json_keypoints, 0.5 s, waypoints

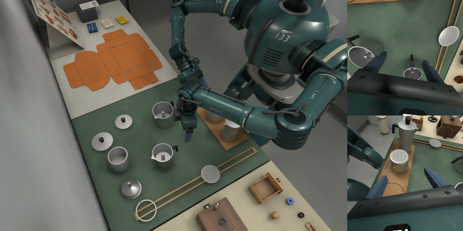R 317 -77 890, -11 80 -60, 91 32 26, 98. L 481 55 919, 4 -2 -100, 28 96 -1, 96. Base. Camera 750 447 1674, -28 -50 -82, -87 49 0
{"right": {"points": [329.6, -173.0, 961.7, 263.2, -96.1, 874.8, 370.5, -58.8, 905.6]}, "left": {"points": [476.2, 57.3, 1039.0, 497.5, 110.1, 918.6, 464.7, -0.8, 919.7]}, "base": [0.0, 0.0, 0.000]}

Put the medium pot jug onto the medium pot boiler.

{"right": {"points": [304.8, -152.3, 877.7, 233.2, -47.4, 836.2, 350.1, -33.4, 836.7]}, "left": {"points": [589.9, 80.5, 1013.0, 590.7, 138.6, 893.2, 589.5, 23.0, 892.9]}, "base": [0.0, 0.1, 0.000]}
